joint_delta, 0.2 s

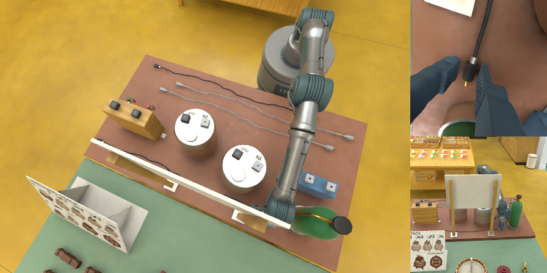R joints 4 69 44 3 66 -85, 788 -36 27, 1 5 -100, -98 18 0, 29. Torso joints 120. Base. Camera 826 -217 980, -31 -15 -94, -22 97 -9

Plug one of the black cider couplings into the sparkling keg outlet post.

R499516490500495500496 B500500500
